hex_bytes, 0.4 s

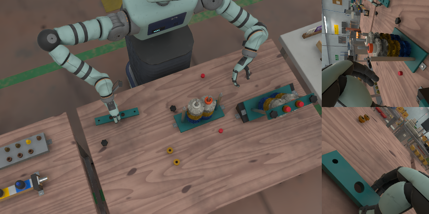R -234 1502 589, 0 100 0, 32 0 -95, 31, tips 15 18 106, 18 62 106, 3 61 105. L 346 1334 690, 28 81 -51, 83 6 55, 51, tips 12 -8 104, 18 -71 105, 3 -72 105. Base. Camera 1525, -1 92 39, 100 1 0

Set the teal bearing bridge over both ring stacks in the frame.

B5A9995EC80D7F86B6CCC8008008008008008008008008008008008008008008005F4800800800800800800800800800800800800
